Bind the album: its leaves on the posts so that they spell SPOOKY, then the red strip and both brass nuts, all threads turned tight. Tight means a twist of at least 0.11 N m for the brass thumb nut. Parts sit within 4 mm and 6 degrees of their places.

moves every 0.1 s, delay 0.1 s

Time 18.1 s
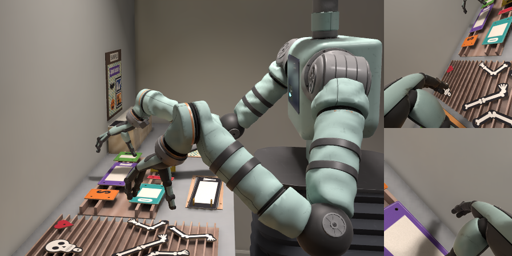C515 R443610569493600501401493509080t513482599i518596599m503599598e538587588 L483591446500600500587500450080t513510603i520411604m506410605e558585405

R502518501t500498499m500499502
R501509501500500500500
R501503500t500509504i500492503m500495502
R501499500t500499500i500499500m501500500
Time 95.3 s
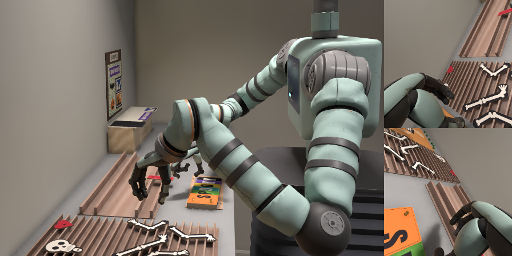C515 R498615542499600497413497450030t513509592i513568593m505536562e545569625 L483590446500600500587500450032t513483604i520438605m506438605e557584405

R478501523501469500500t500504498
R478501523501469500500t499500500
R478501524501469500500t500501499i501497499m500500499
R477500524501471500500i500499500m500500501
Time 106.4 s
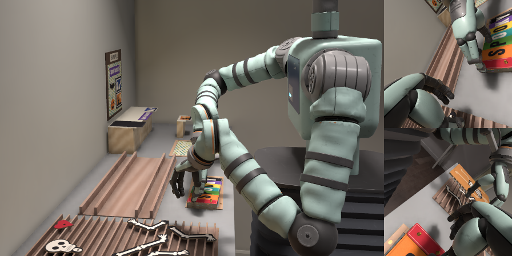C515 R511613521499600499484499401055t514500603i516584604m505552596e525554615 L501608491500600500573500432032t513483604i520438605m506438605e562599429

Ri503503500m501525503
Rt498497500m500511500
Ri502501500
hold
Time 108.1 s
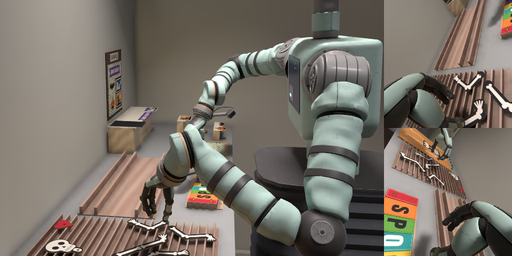C515 R500600556499600499423499436038t513515605i520565605m505565605e547541639 L484608463500600500573500432032t513483604i520438605m506438605e559591414

R488499547501523500500t500499500i500499500
R496499551501523501500t500499500
R501498552500523501500
R506499552500523500500
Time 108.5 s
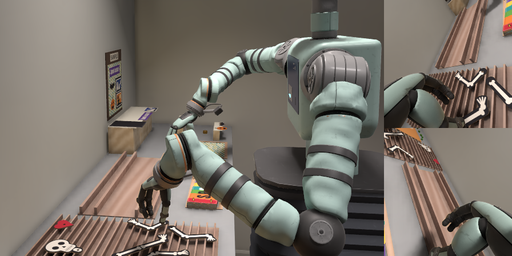C515 R495600577499600500406499467037t513514605i520564605m505564605e560535645 L484608463500600500573500432032t513483604i520438605m506438605e559591413

R510500551501523500500 L501499500
R513499550501522500500
R515499550500522500500
R515499550500523500500
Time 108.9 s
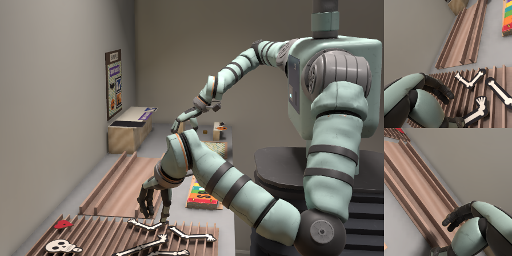C515 R499600598499600500400499497037t513514605i520564605m505564605e570527648 L484608463500600500573500432032t513483604i520438605m506438605e559591414

R514499550501523500500
R511498551501523500500
R508499551500523500500
R506499551500523499500
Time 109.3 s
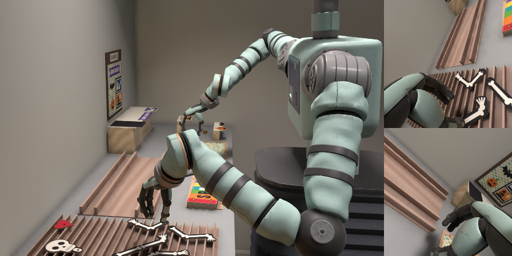C515 R504600623499600500407499537037t513514605i520564605m505564605e581515648 L484608463500600500573500432032t513483604i520438605m506438605e559591414

R504499551500522499500
R502498552501522500500
R500498552501523500500
R499499551501523500500
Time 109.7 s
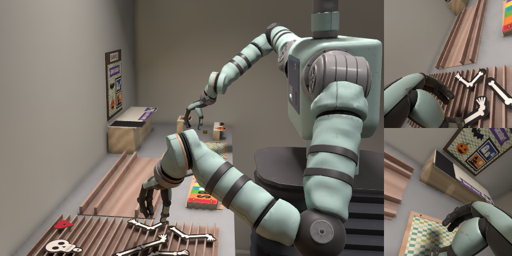C515 R505600647499600499425500566037t513514605i520564605m505564605e582513648 L484608463500600500573500432032t513483604i520438605m506438605e559591414

R498499552501522500500
R498499552500522500500
R498498551500523500500e488511501
R498499551501523500500
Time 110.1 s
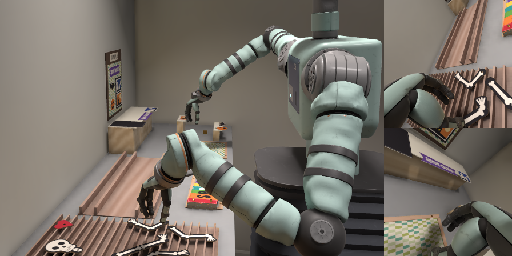C515 R504600668499600499449500586037t513514605i520564605m505564605e580516648 L484608463500600500573500432032t513483604i520438605m506438605e559591414

R498498549501522499500
R498498546501520499500
R499499536501516500500
R500499524501511500500
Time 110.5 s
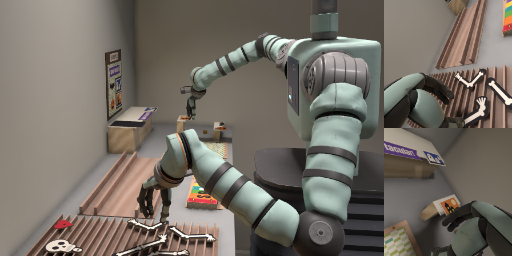C515 R503600690500600499480501598037t513514605i520564605m505564605e573523648 L484608463500600500573500432032t513483604i520438605m506438605e559592413

R500498512501506500500
hold
hold
R500499498
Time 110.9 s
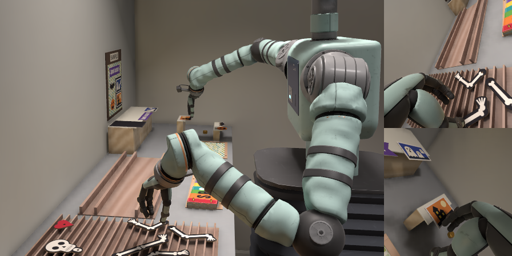C515 R503600697500600500491500600037t513514605i520564605m505564605e570527648 L484608463500600500573500432032t513483604i520438605m506438605e559592413

hold
B497495500
B492483500
B485469500
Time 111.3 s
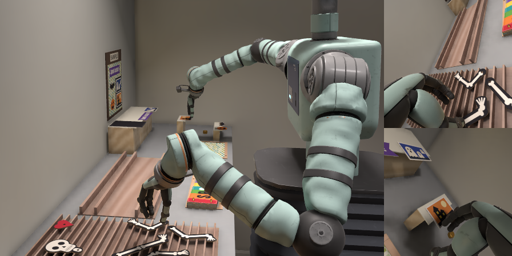C515 R503600698500600500491500600037t513514605i520564605m505564605e572527651 L484609464500600500573500432032t513483604i520438605m506438605e561592416

B479459500
B477455499
B478455499
B481461500
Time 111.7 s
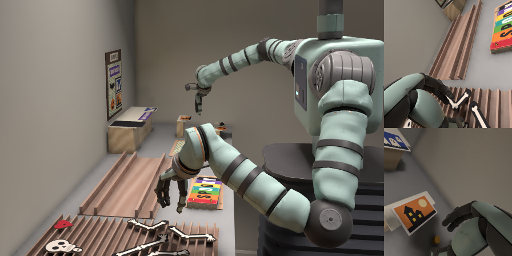C515 R514601714500600500491500600037t513514605i520564605m505564605e580527664 L494608480499600500573500431032t513483604i520438605m506438605e569592430

B486473500
B494488500
hold
hold
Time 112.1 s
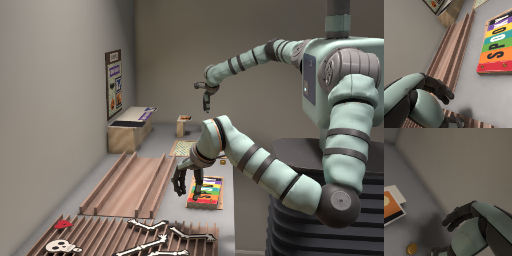C515 R521601726499600500491500600037t513514605i520564605m505564605e587527676 L502608492499600500573500431032t513483604i520438605m506438605e576592441

hold
hold
hold
hold
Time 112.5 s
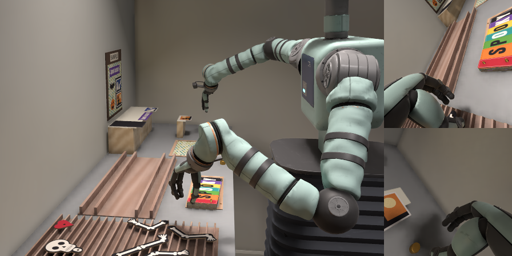C515 R520600725500600500491500600037t513514605i520564605m505564605e587527676 L501608491500600500573500432032t513483604i520438605m506438605e576592441

hold
hold
hold
R501506499
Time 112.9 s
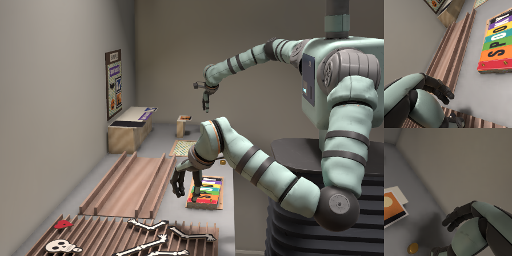C515 R520601725500600500491500600037t513514605i520564605m505564605e587527676 L501608491500600500573500431032t513483604i520438605m506438605e576592441

R501515500
R501524500
R501530499
R501526499
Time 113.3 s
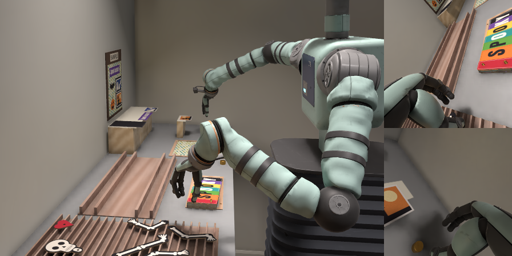C515 R520609725500600500491500600037t513514605i520564605m505564605e584534675 L501608491500600500573500431032t513483604i520438605m506438605e576592441

R500518499
R501508499
hold
hold
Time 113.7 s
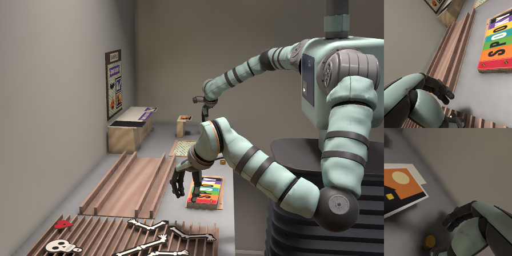C515 R520617725500600500491500600037t513514605i520564605m505564605e583537675 L501608491500600500573500431032t513483604i520438605m506438605e576592441

hold
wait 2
R500498498
R500497498
R501497498
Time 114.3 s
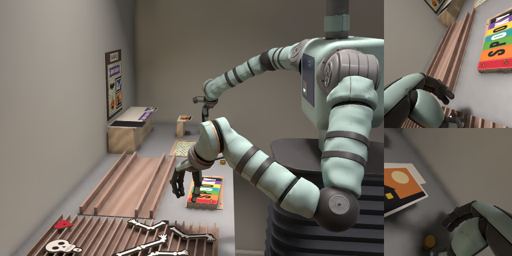C515 R520617725500600500491500600037t513514605i520564605m505564605e583537675 L501608491500600500573500432032t513483604i520438605m506438605e576592441

hold
hold
hold
R501504500
